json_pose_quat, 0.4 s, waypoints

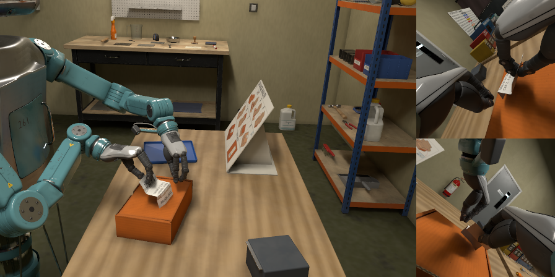R 466 -45 138, 55 -15 -82, 79 -21 58, 0, tips 16 43 124, 20 53 124, 4 52 124. L 549 -7 122, 11 -17 -98, -55 81 -21, 0, tips 14 -39 124, 21 -48 125, 4 -49 125. Base. Camera 637 -996 657, 0 93 -38, 100 2 4
{"right": {"position": [0.466, -0.045, 0.138], "rotation": [0.241, 0.757, 0.579, 0.182], "gripper": 0.000, "thumb": [0.016, 0.043, 0.124], "index": [0.020, 0.053, 0.124], "middle": [0.004, 0.052, 0.124]}, "left": {"position": [0.549, -0.007, 0.122], "rotation": [0.030, -0.293, 0.950, -0.099], "gripper": 0.000, "thumb": [0.014, -0.039, 0.124], "index": [0.021, -0.048, 0.125], "middle": [0.004, -0.049, 0.125]}, "base": [0.000, 0.000, 0.000]}

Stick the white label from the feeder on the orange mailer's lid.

{"right": {"position": [0.458, -0.043, 0.110], "rotation": [0.240, 0.757, 0.580, 0.183], "thumb": [0.020, 0.070, 0.111], "index": [0.020, 0.036, 0.115], "middle": [0.004, 0.045, 0.122]}, "left": {"position": [0.538, -0.042, 0.108], "rotation": [0.030, -0.298, 0.949, -0.099], "thumb": [0.015, -0.043, 0.123], "index": [0.022, -0.050, 0.125]}}
